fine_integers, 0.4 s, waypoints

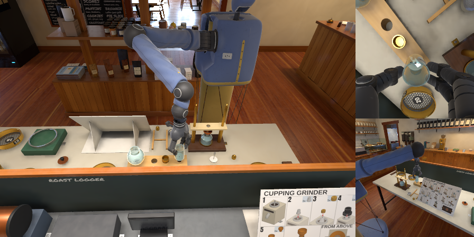R 787 -442 947, 1 1 -100, -72 69 0, 46, tips 0 -34 176, 15 35 178, -15 35 178. Base. Camera 1480 -507 1763, -76 6 -65, 7 100 1
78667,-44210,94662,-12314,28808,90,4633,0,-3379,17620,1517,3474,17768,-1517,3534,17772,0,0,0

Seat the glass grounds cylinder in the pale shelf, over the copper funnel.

76665,-41736,103980,-12516,28772,32,3190,0,-1408,17023,1517,1907,17380,-1517,1957,17370,-3,-1,-3
